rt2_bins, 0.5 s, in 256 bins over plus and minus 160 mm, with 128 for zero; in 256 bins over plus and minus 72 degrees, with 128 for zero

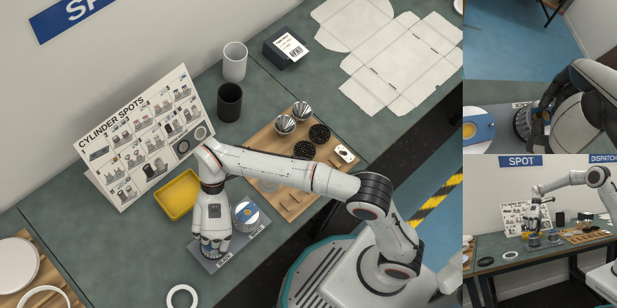R 503 304 88, 1 1 -100, -70 71 0, 7, tips 25 46 155, 25 87 157, 9 61 105, -14 57 94, -31 55 84. Base. Camera 214 678 1566, 26 -36 -89, -76 -65 4

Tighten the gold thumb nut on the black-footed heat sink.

0 128 127 128 128 128 128 255 128 131 128 129 123 128 128 128 128 128 128 128 128 128 128 128 128 128
